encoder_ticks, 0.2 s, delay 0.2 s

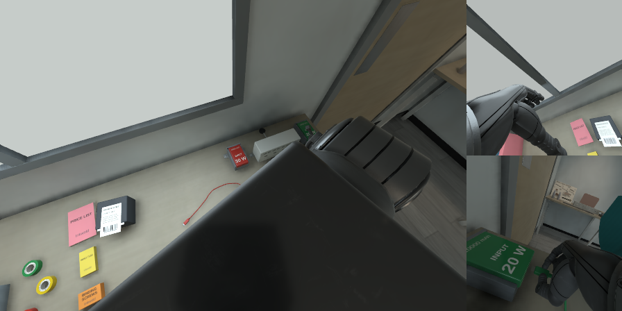R joints -1 12 67 60 -20 -32 70, 196 -677 45, 32 -18 -93, -42 -91 3, 2, tips 13 29 91, 15 49 93, 5 38 53, -9 36 47, -18 35 43. L joints 153 75 -131 118 88 -73 42, 466 325 588, 0 0 -100, -100 0 0, 81, tips 13 10 103, 18 -89 104, 3 -90 105, -11 -90 102, -24 -88 86. Torso joints 906. Base. Head -40 62. Camera 101 -41 807, 36 -30 -88, -64 -77 0
2039,2189,2811,2735,1815,1678,2842,2,13,29,91,15,49,93,5,38,53,-9,36,47,-18,35,43,3787,2897,556,3394,3053,1221,2520,81,13,10,103,18,-89,104,3,-90,105,-11,-90,102,-24,-88,86,906,0,0,2048,1592,2752

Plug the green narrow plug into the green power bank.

2062,2194,2819,2720,1779,1674,2862,0,18,54,71,22,22,66,5,38,52,-9,35,47,-18,35,43,3787,2897,555,3394,3053,1221,2520,81,13,10,103,18,-89,104,3,-90,105,-11,-90,102,-24,-88,86,906,0,0,2048,1594,2752
